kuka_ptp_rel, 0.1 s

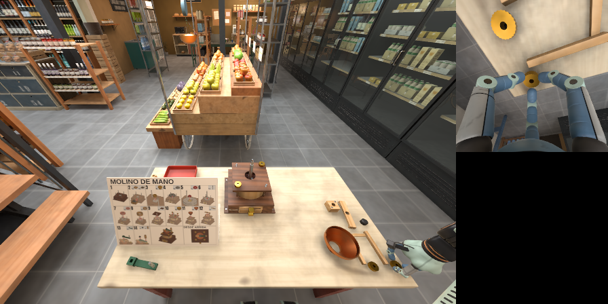R joints 60 38 106 16 32 -23, 208 -429 25, 0 0 -100, 64 -77 0, 27, tips 0 -22 144, 18 10 144, -19 11 144. Torso joints 222. Base. Head 0 41. Camera 59 210 717, 75 0 -66, 0 -100 0

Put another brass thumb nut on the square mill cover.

PTP_REL {A1 -0.01, A2 0.05, A3 -0.01, A4 0.02, A5 -0.03, A6 -0.01}
GRIP(15.0)
SET_thumb({thumb_x 0.0, thumb_y -1.0, thumb_z 0.9})
SET_index({index_x 2.3, index_y 1.5, index_z 1.1})
SET_middle({middle_x -1.5, middle_y 0.8, middle_z 0.8})
